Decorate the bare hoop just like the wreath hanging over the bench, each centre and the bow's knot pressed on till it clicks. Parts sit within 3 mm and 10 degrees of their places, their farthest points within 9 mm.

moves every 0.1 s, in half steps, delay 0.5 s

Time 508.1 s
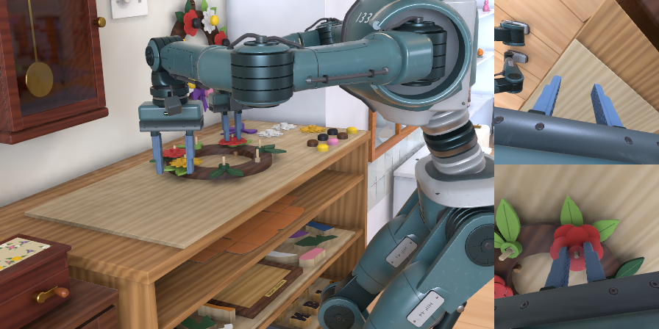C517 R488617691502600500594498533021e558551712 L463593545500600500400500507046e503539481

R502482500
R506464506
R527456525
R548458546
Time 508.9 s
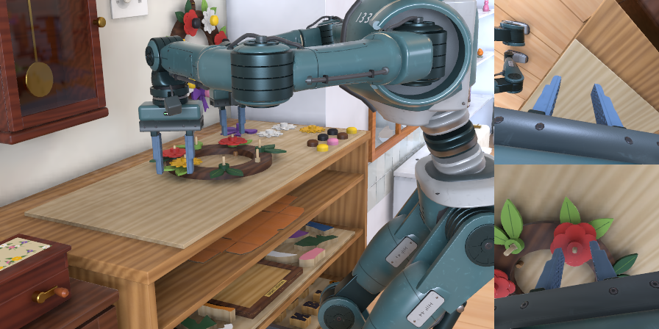C517 R489612692502600500594498533038e559550712 L463593544500600500400500507046e503539481

R581512575
R581512575
R581512575e564474489
R581512575
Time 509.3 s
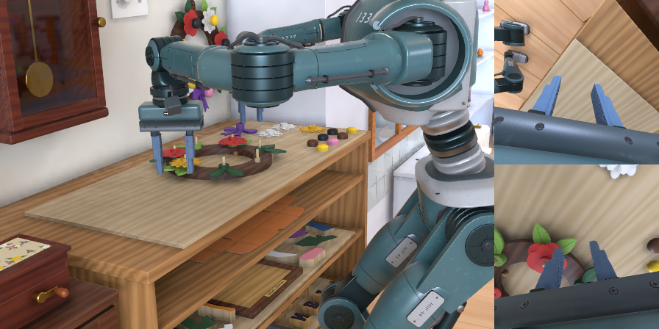C517 R503608706501600500594498533038e574543715 L463593545500600500400500507046e503539481

R579512575
R579514575500500500500
R579516575
R575518569
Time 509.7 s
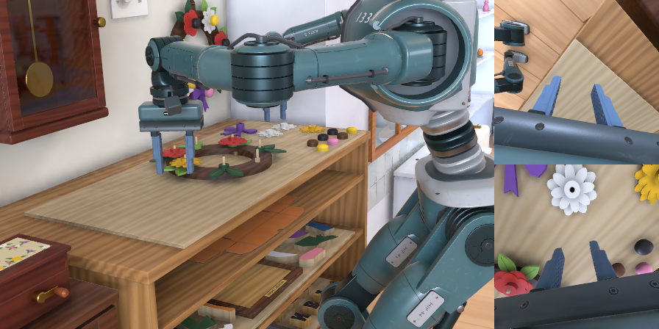C517 R521611722501600500594499533038e590536714 L463593545500600500400500507046e503539481

R556520552500500500500
R533522531
R515514513
hold
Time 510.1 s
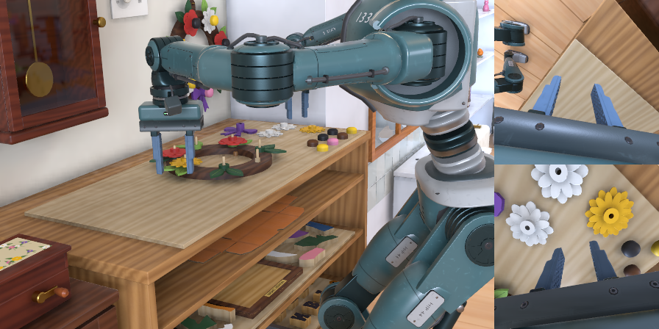C517 R538613737501600500594499533038e601531711 L463593545500600500400500507046e503539481

R500500500
hold
R498502500
R498516500
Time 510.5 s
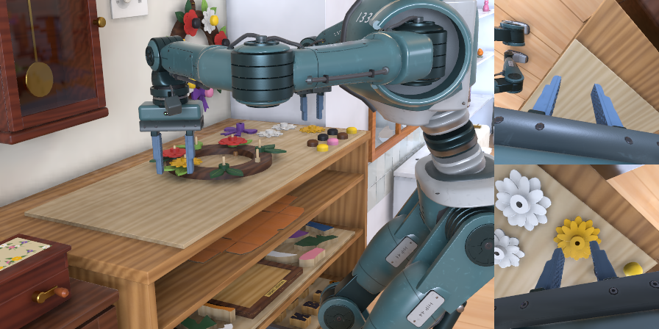C517 R548618747501600500594499533038e604529710 L463593545500600500400500507046e503539481

R498528500
R500532500
R500524500
R500514500
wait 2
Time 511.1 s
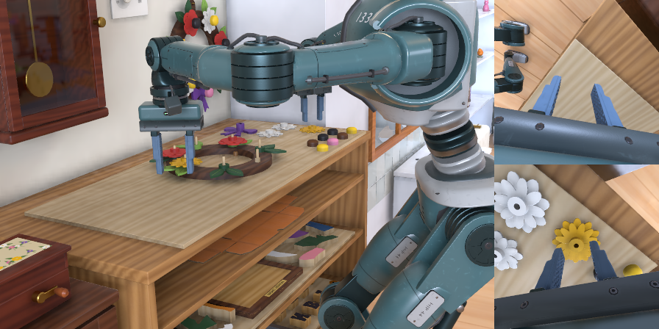C517 R548619747501600500594499533038e604530710 L463593544500600500400500507046e503539481

R500498498500500500462
hold
R500500500
hold
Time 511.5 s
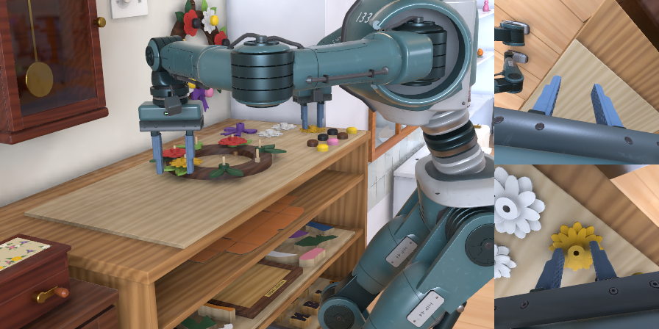C517 R548624747501600500594499533038e602531711 L463593545500600500400500507046e503539481

hold
hold
hold
hold
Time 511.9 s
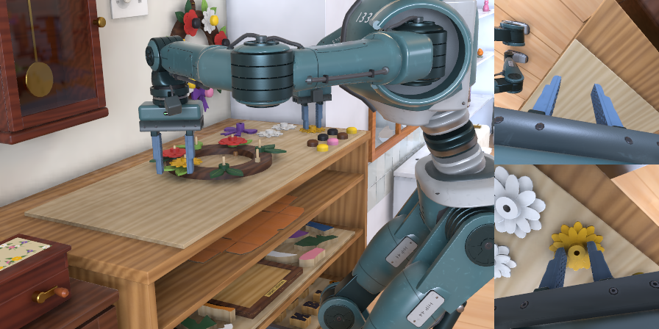C517 R548624747501600500594499533027e602531711 L463593545500600500400500507046e503539481

R500482498
R496460492
R483446469e522490491
R465446441500498500500e522494491
R452458418
R448474408500498500500
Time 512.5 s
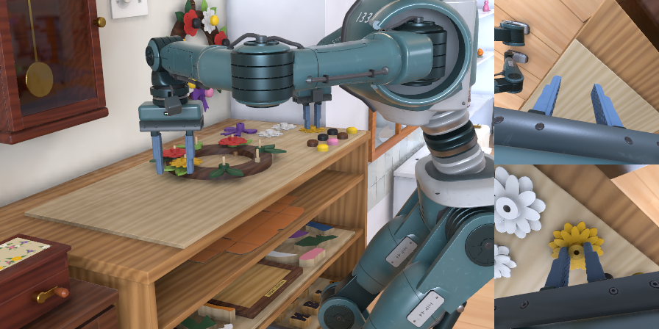C517 R548624747501600500594499533021e602531711 L463593545500600500400500507046e503539481

R444486402500496500500
R444490402
R444492402500496500500
R444492402500496500500
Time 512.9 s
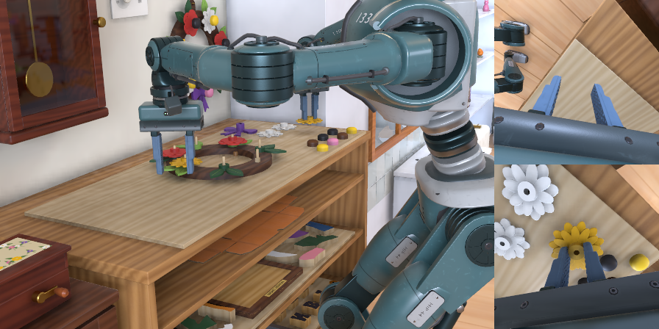C517 R544614741501600500594499534021e605529709 L463593545500600500400500507046e503540481

R442490402500496502500
R442490402498496502500
R444490402498496500500
R444492404500496500500
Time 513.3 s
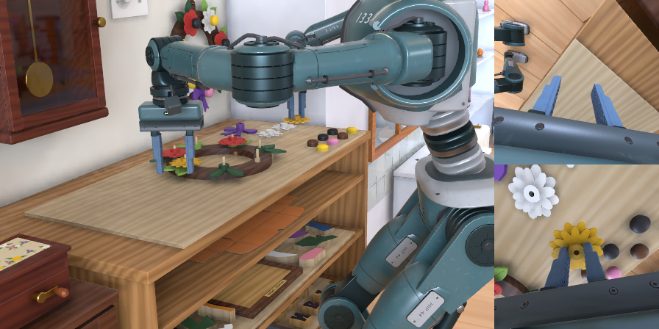C517 R533610721501600501593499535021e602529710 L463593545500600500400500507046e503539481

R444494404
R446498410
R461506434
R476512459e458516496
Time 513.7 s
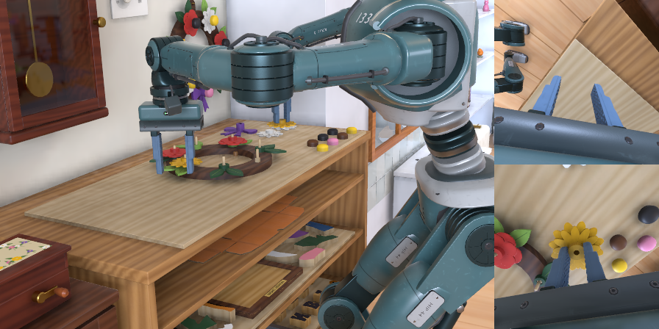C517 R521608700500600501592499538021e592534714 L463593545500600500400500507046e503539481

R491510482
R496504494
hold
hold
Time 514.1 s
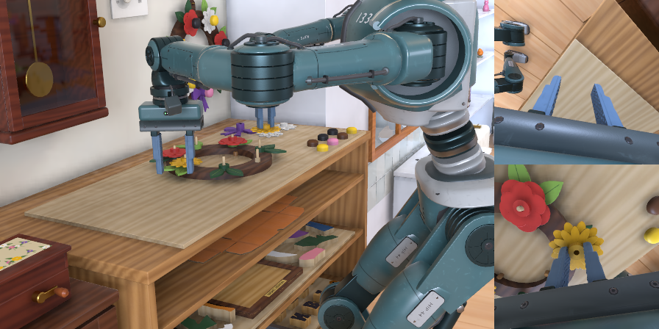C517 R509607680501600501592499540021e574544715 L463593545500600500400500507046e503539481

hold
hold
R502500502
hold
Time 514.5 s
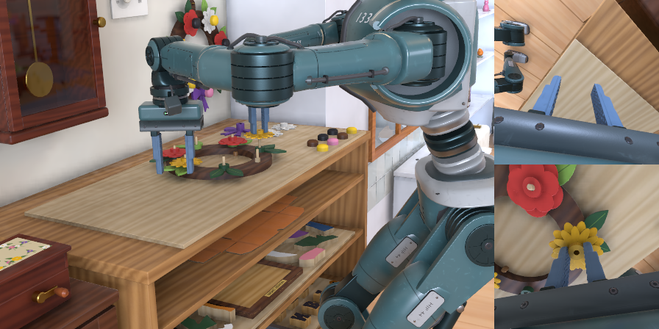C517 R506609674500600501592499540021e569546714 L463593545500600500400500507046e503539481

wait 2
R500506500500498500500
R500512500
R500522500
R500528500
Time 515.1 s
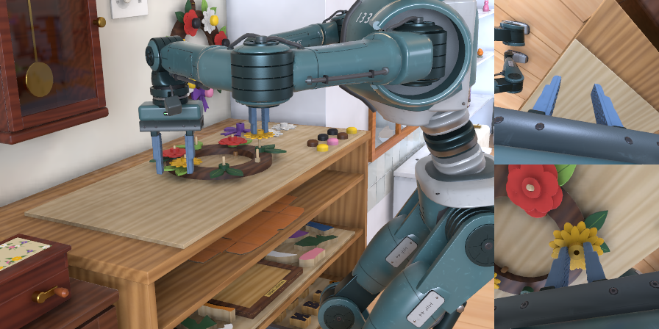C517 R506609674500600501592499540021e569546714 L463593545500600500400500507046e503539481

R500532502
R500530502
R500520500
hold
hold
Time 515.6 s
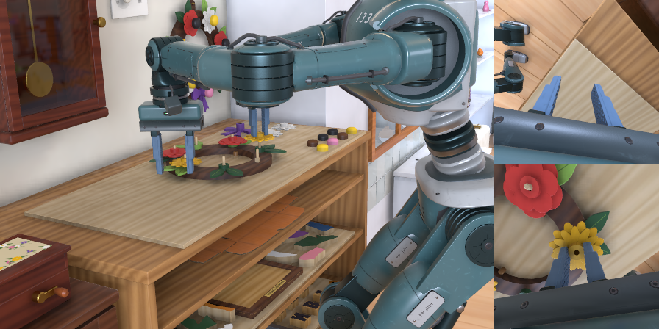C517 R506611674500600501591499541021e569547714 L463593545500600500400500507046e503539481

R500502500500500500510
R500502500500500500508
hold
hold
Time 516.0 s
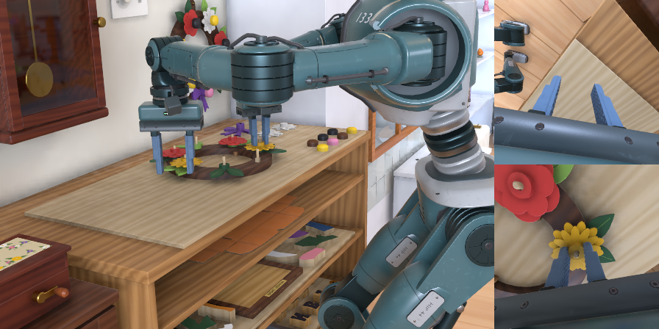C517 R506617674500600501591499541021e568548714 L463593544500600500400500507046e503539481

R500498500500500500517
R500484500
R504466504
R525456517
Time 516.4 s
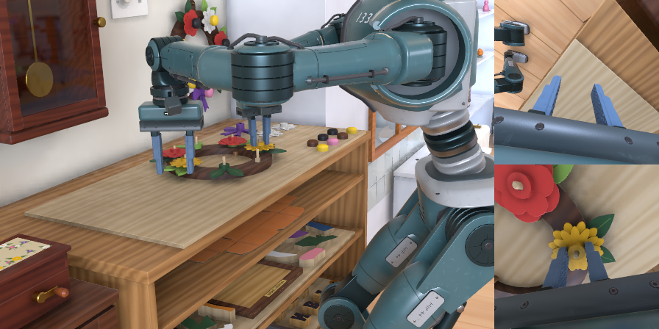C517 R506617674501600501591499541029e568548714 L463593545500600500400500507046e503539481

R547458534500502500500
R568476549498504500500
R579494559498506500500
R585508560500508498500
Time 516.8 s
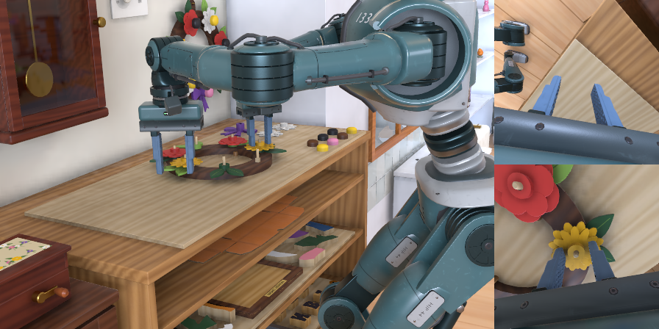C517 R506616674501600501591499541040e568548714 L463593545500600500400500507046e503539481

R583512561500508498500e593454480
R583514561500508500500
R583514563500508500500
R585514562500508498500
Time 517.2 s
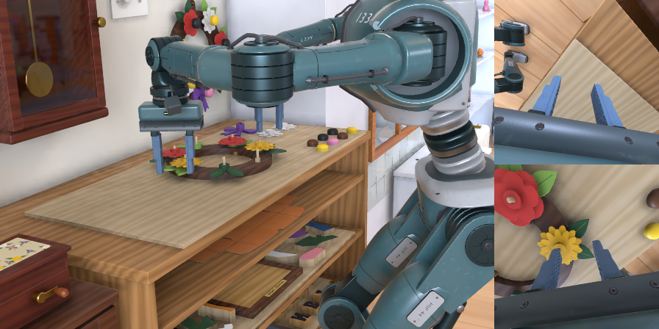C517 R515608681500600501592500539046e581541715 L463593545500600500400500507046e503539481

R585514562500508500500
R583514563500508500500e562468461
R583514561500508500500e553476464
R581516561500506498500e543482468
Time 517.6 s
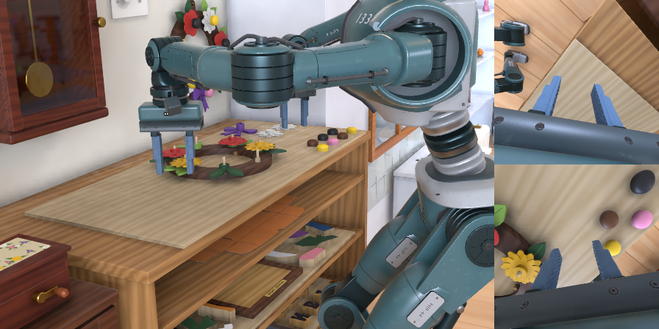C517 R532610694500600500594500534046e601530711 L463593545500600500400500507046e503540481

R576518557500504498500
R556522540
R531522525
R513514511
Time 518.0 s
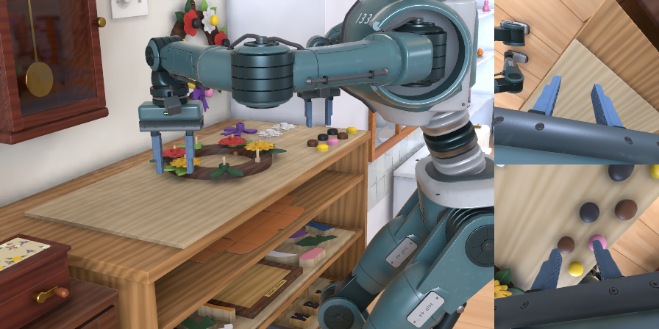C517 R551613707500600500596500529046e616521703 L463593545500600500400500507046e503540481

hold
hold
hold
hold
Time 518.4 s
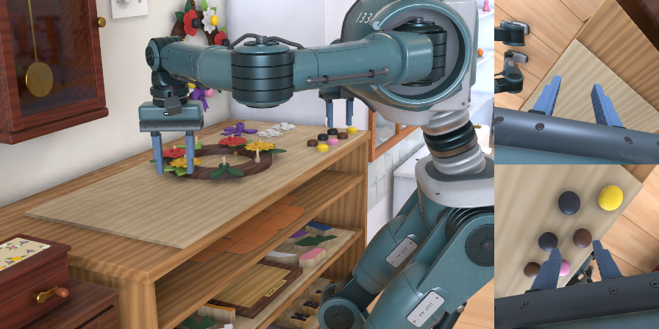C517 R566617718501600500597499525046e623518697 L463593545500600500400500507046e503539481

R500500498
hold
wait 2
R498516498500502500500
R498532498
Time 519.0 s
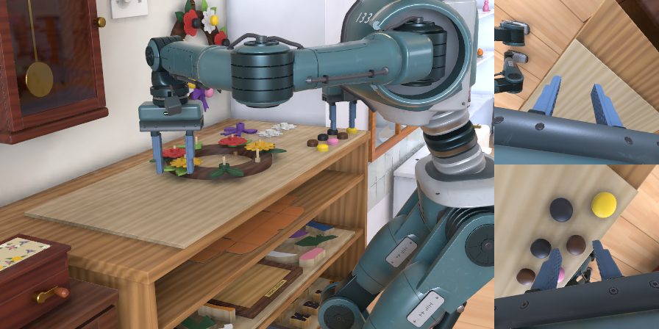C517 R568618720501600500597499525046e623518697 L463593545500600500400500507046e503539481

R498534498
R500526500500500502500
hold
R500504500
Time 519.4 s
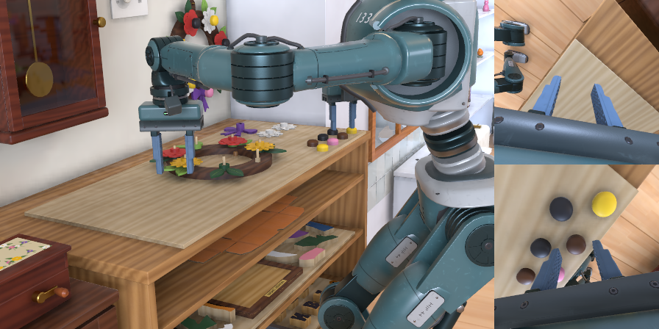C517 R568619719501600500597499525046e623518697 L463593545500600500400500507046e503539481

hold
R500500500500500500460
R500500500500500500460
R500500500500500500460
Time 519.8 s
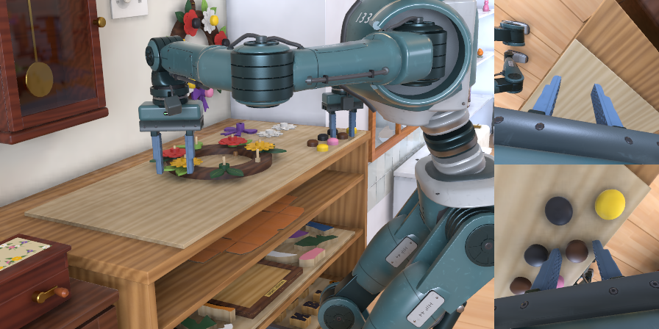C517 R567625719501600500597500525046e620520700 L463593545500600500400500507046e503539481

R500500500500500500467
hold
hold
hold
hold
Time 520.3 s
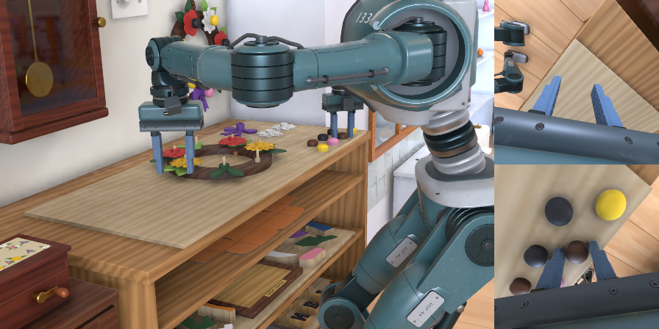C517 R567625719500600500597500525033e620520700 L463593545500600500400500507046e503539481

R500482498
R496464496e513494487
R475450483e512492489
R455446466e500496498
R434456451e481504513
R422472443e463514528
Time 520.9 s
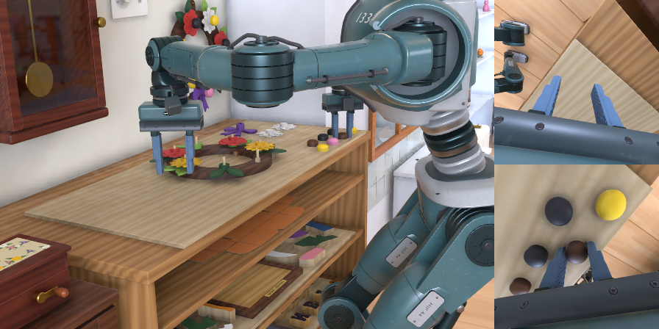C517 R567625719500600500597500525031e620520700 L463593545500600500400500507046e503539481

R417484439e453524536
R417488439
R415490440
R415492440
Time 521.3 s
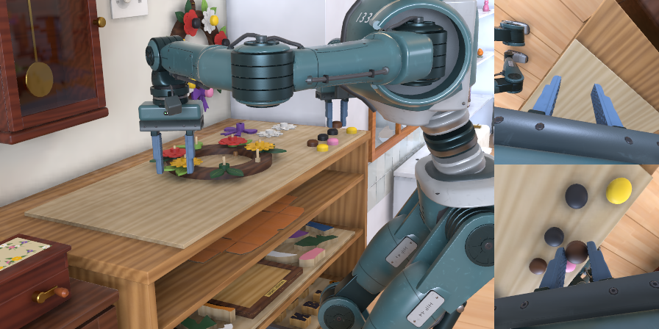C517 R561614714500600500597500524031e622519698 L463593545500600500400500507046e503539481

R415490440
R415490438
R415490440
R415490440
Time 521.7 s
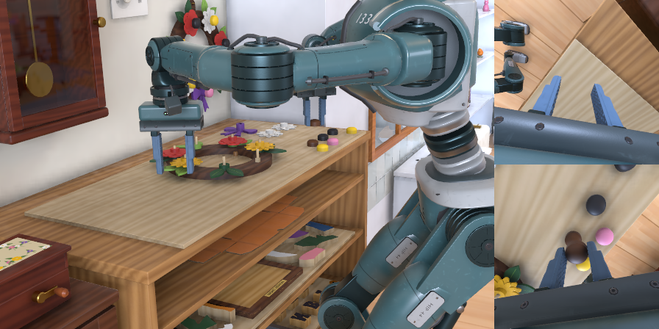C517 R543611701500600500597500525031e613523705 L463593545500600500400500507046e503540481

R417494439
R424498445
R444506460
R467512477
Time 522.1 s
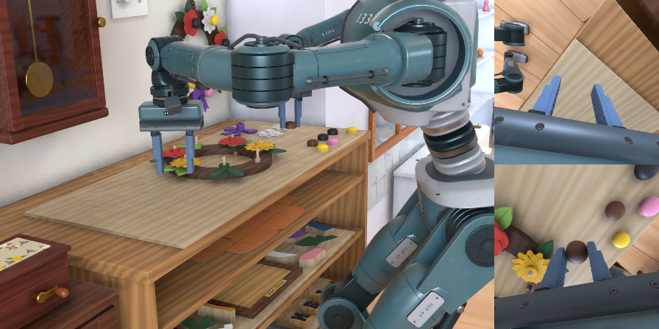C517 R525609688500600500597500525031e595533713 L463593545500600500400500507046e503540481

R488510491
hold
hold
R500500500
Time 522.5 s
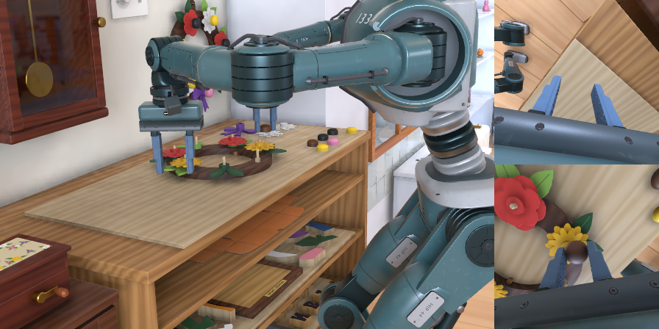C517 R508608676500600500597500525031e574544715 L463593545500600500400500507046e503540481

hold
R500504500
R502510500
R502518500
R500522500e496494500
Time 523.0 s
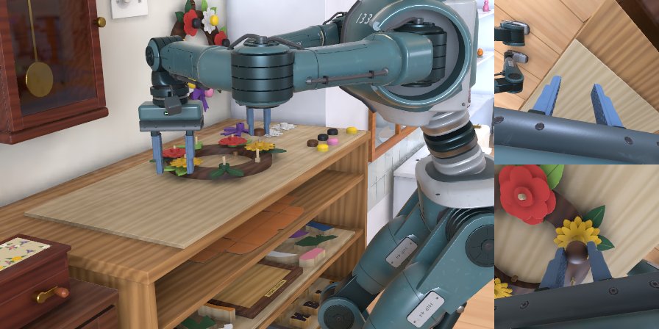C517 R506610674500600500597500525031e569547714 L463593545500600500400500507046e503540481

R500520500e498496500
hold
hold
R500500500
hold
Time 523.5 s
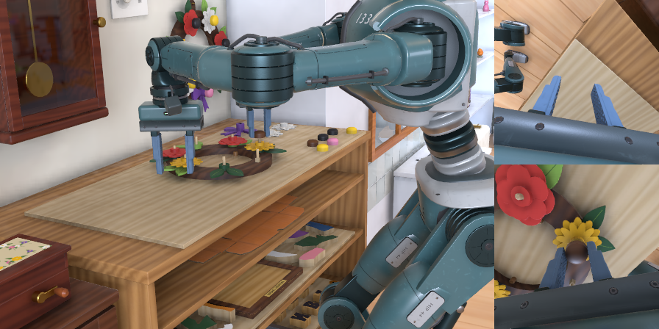C517 R506612674500600500597500525031e569548714 L463593545500600500400500507046e503540481

R500500500502500500510
R500500500502500500506
R500500500500500500500
hold
R500494500
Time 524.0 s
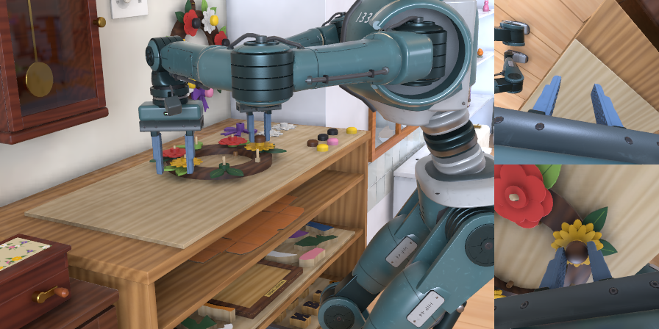C517 R506614674500600500597500525031e569547714 L463593545500600500400500507046e503539481

R500486500
R500478500
R500474500
R500480500
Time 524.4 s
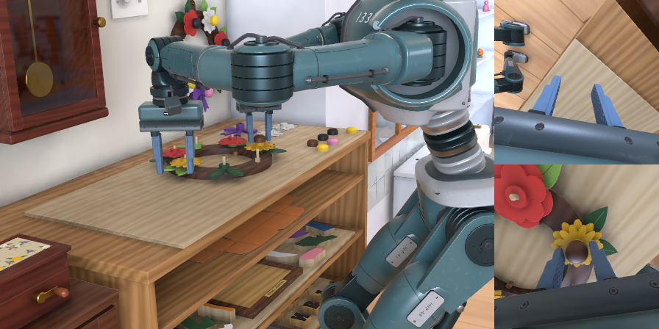C517 R506614674500600500597500525037e568547714 L463593545500600500400500507046e503539481

R500490500500500498500
R500498500
hold
R500502500500500500473
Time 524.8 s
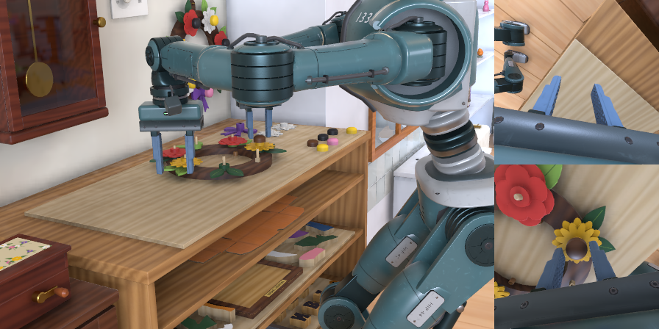C517 R506611674500600500597500525037e569547714 L463593545500600500400500507046e503539481

hold
hold
hold
hold
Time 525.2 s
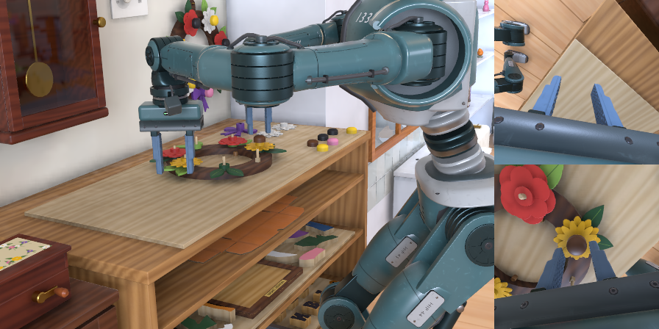C517 R506609674501600500597499525037e569546714 L463593545500600500400500507046e503539481

hold
hold
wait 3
R500504500
R500510502
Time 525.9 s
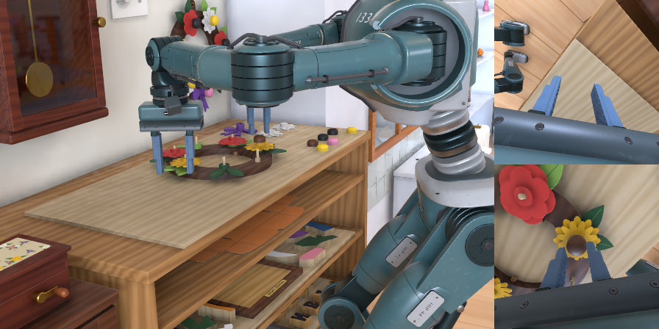C517 R506609674501600500597499525025e569547714 L463593545500600500400500507046e503539481

R500518500
R500520500
R500524500
R500530500
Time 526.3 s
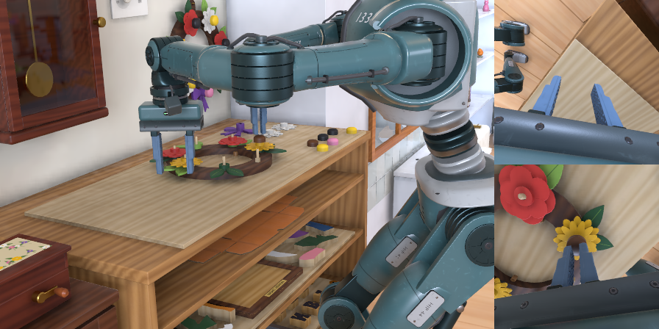C517 R506609674501600500597499525010e569547714 L463593545500600500400500507046e503539481

R500534500
hold
hold
R502514500
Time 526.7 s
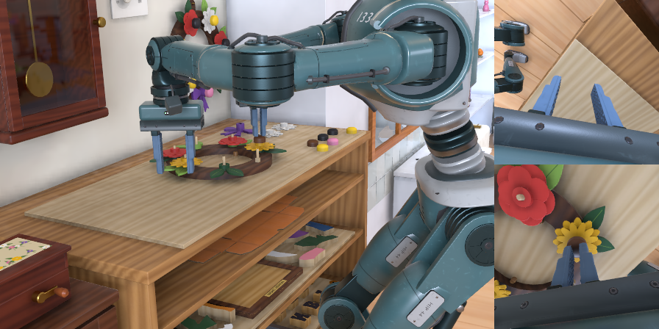C517 R506611674500600501597500524010e569547714 L463593544500600500400500507046e503539481

R506496506
R525478525
R546464546500500502536
R563474563
R571498573500500500500
